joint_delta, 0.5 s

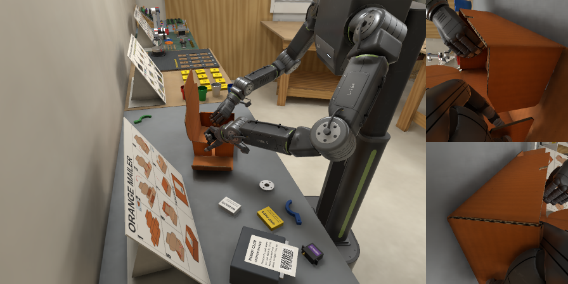R joints 12 31 -44 98 25 -34 -51, 494 -106 824, 65 -16 -74, 17 98 -6, 7, tips 8 30 103, 18 49 104, 4 50 104, -10 49 102, -23 50 92. L joints 29 41 -59 92 57 -24 -71, 528 118 848, 69 0 -73, 2 100 1, 3, tips 13 -28 104, 14 -49 105, 5 -37 61, -9 -34 55, -18 -33 50. Torso joints 820. Base. Camera 496 975 1463, 1 -82 -57, -100 -1 -1

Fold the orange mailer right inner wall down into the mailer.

R491486501471473534494493t505511497i500500500m500500500r500499499l500500500 L504499498496507500496498t500498500i500502500m500501501r500500500l501500500 T499 B500500500
